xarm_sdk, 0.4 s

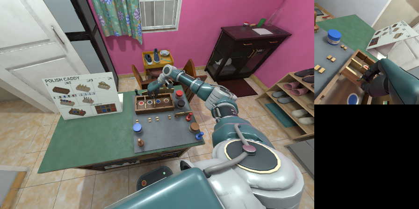R 579 -189 104, -4 3 -100, 22 97 2, 0, tips 15 38 125, 24 54 125, 7 54 127, -10 43 56, -22 42 51. Base. Head -22 55. Camera 121 -32 701, 53 -21 -82, -38 -93 0
arm.set_servo_cartesian([578.9, -189.4, 104.5, 178.8, -2.9, 167.1])
arm.set_gripper_position(4)
arm.move_thumb(15.4, 38.4, 124.7)
arm.move_index(23.6, 54.3, 125.4)
arm.move_middle(7.2, 53.6, 126.6)
arm.move_ring(-10.4, 43.1, 56.1)
arm.move_little(-21.8, 41.5, 51.1)
base.move(0.0, 0.0, 0.0)
head.move(-22.1, 55.0)

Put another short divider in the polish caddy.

arm.set_servo_cartesian([577.7, -189.1, 100.9, 178.8, 0.7, 167.2])
arm.set_gripper_position(0)
arm.move_thumb(16.1, 51.0, 120.6)
arm.move_index(22.7, 49.2, 123.7)
arm.move_middle(6.3, 47.3, 123.8)
arm.move_ring(-10.7, 42.7, 55.6)
arm.move_little(-21.4, 41.5, 51.1)
head.move(-21.9, 55.0)
